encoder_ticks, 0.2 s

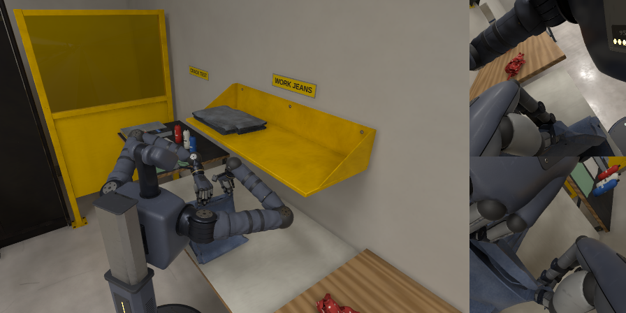R joints 79 47 -56 124 82 -86 7, 448 -123 992, 12 -17 -98, 46 88 -10, 3, tips 16 33 124, 21 49 125, 5 52 126, -13 47 122, -28 49 110. L joints 117 24 -110 111 -19 49 120, 305 -52 993, -28 -9 -96, 45 87 -21, 0, tips 13 -36 125, 22 -48 125, 4 -52 127, -13 -49 122, -28 -50 110. Torso joints 597. Base. Camera -652 -722 1832, 79 40 -45, 46 -89 1
2941,2581,1407,3459,2983,1067,2126,3,16,33,124,21,49,125,5,52,126,-13,47,122,-28,49,110,3375,2321,802,3313,1833,2610,3410,0,13,-36,125,22,-48,125,4,-52,127,-13,-49,122,-28,-50,110,597,0,0,2048

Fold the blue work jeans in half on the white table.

2941,2587,1410,3459,2987,1065,2120,0,19,62,111,19,31,117,5,41,121,-13,46,122,-28,49,110,3374,2318,802,3312,1833,2609,3410,0,19,-70,110,19,-32,117,4,-41,121,-12,-47,121,-28,-49,109,597,0,0,2048
